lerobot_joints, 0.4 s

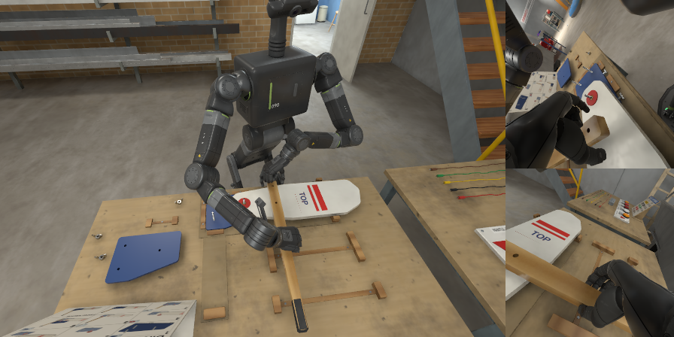R joints 36 36 -30 77 83 -84 -49, 452 -218 106, -26 10 -96, 34 94 0, 29, tips 15 24 124, 21 68 125, 4 67 125, -12 67 122, -28 65 109. L joints 38 14 -81 121 38 -69 -18, 208 -120 120, 25 -7 -97, 29 96 0, 49, tips 15 -3 124, 15 -90 125, 6 -43 74, -10 -40 66, -22 -39 60. Torso joints 364. Base. Camera 757 -510 863, -63 34 -70, 47 88 0
{"right_j1.pos": 35.7, "right_j2.pos": 35.6, "right_j3.pos": -30.3, "right_j4.pos": 76.7, "right_j5.pos": 83.3, "right_j6.pos": -84.4, "right_j7.pos": -49.1, "right_grip.pos": 30, "right_thumb_x.pos": 15.2, "right_thumb_y.pos": 23.6, "right_thumb_z.pos": 124.3, "right_index_x.pos": 21.5, "right_index_y.pos": 67.9, "right_index_z.pos": 125.3, "right_middle_x.pos": 4.2, "right_middle_y.pos": 67.4, "right_middle_z.pos": 125.5, "right_ring_x.pos": -12.4, "right_ring_y.pos": 66.8, "right_ring_z.pos": 121.6, "right_little_x.pos": -27.8, "right_little_y.pos": 65.3, "right_little_z.pos": 109.4, "left_j1.pos": 38.0, "left_j2.pos": 14.0, "left_j3.pos": -80.9, "left_j4.pos": 120.6, "left_j5.pos": 37.8, "left_j6.pos": -69.0, "left_j7.pos": -17.7, "left_grip.pos": 51, "left_thumb_x.pos": 14.8, "left_thumb_y.pos": -3.1, "left_thumb_z.pos": 124.4, "left_index_x.pos": 14.8, "left_index_y.pos": -90.3, "left_index_z.pos": 125.3, "left_middle_x.pos": 6.0, "left_middle_y.pos": -43.5, "left_middle_z.pos": 74.1, "left_ring_x.pos": -10.0, "left_ring_y.pos": -40.1, "left_ring_z.pos": 66.4, "left_little_x.pos": -21.5, "left_little_y.pos": -39.1, "left_little_z.pos": 60.1, "t1.pos": 364.5, "forward.pos": 0.0, "left.pos": 0.0, "turn_left.pos": 0.0}

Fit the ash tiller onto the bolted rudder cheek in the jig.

{"right_j1.pos": 36.0, "right_j2.pos": 35.5, "right_j3.pos": -30.5, "right_j4.pos": 76.5, "right_j5.pos": 83.2, "right_j6.pos": -84.8, "right_j7.pos": -48.8, "right_grip.pos": 15, "right_thumb_x.pos": 14.2, "right_thumb_y.pos": 63.7, "right_thumb_z.pos": 107.3, "right_index_x.pos": 20.2, "right_index_y.pos": 45.7, "right_index_z.pos": 117.7, "right_middle_x.pos": 4.7, "right_middle_y.pos": 55.0, "right_middle_z.pos": 121.0, "right_ring_x.pos": -12.1, "right_ring_y.pos": 61.7, "right_ring_z.pos": 120.1, "right_little_x.pos": -27.6, "right_little_y.pos": 62.6, "right_little_z.pos": 108.6, "left_j1.pos": 37.1, "left_j2.pos": 14.5, "left_j3.pos": -81.5, "left_j4.pos": 119.5, "left_j5.pos": 37.1, "left_j6.pos": -67.3, "left_j7.pos": -18.5, "left_grip.pos": 50, "left_thumb_x.pos": 14.6, "left_thumb_y.pos": -3.3, "left_thumb_z.pos": 124.4, "left_index_x.pos": 14.7, "left_index_y.pos": -90.4, "left_index_z.pos": 125.1, "left_middle_x.pos": 6.0, "left_middle_y.pos": -42.9, "left_middle_z.pos": 74.2, "left_ring_x.pos": -10.1, "left_ring_y.pos": -40.1, "left_ring_z.pos": 66.5, "left_little_x.pos": -21.3, "left_little_y.pos": -39.3, "left_little_z.pos": 59.7, "t1.pos": 364.5, "forward.pos": -0.1, "left.pos": 0.0, "turn_left.pos": 0.0}
